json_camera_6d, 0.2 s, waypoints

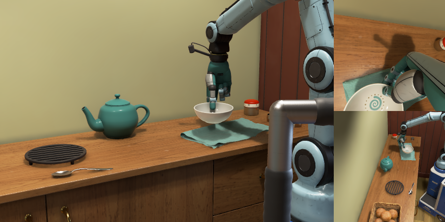R 161 -16 1621, -4 94 -35, 7 35 93, 0, tips 18 48 148, 27 62 150, 10 63 148, -12 51 67, -26 49 60. Camera 433, -1 -98 -22
{"arm": {"position": [0.161, -0.016, 1.621], "rotation": [-0.997, -0.016, 0.079, 0.068, 0.354, 0.933], "gripper": 0.000, "thumb": [0.018, 0.048, 0.148], "index": [0.027, 0.062, 0.150], "middle": [0.010, 0.063, 0.148], "ring": [-0.012, 0.051, 0.067], "little": [-0.026, 0.049, 0.060]}}

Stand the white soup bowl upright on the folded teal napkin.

{"arm": {"position": [0.208, -0.021, 1.660], "rotation": [-1.000, 0.004, 0.029, 0.029, 0.350, 0.936], "gripper": 0.000, "thumb": [0.022, 0.080, 0.133], "index": [0.024, 0.046, 0.142], "middle": [0.006, 0.048, 0.141], "ring": [-0.012, 0.051, 0.067], "little": [-0.026, 0.049, 0.061]}}
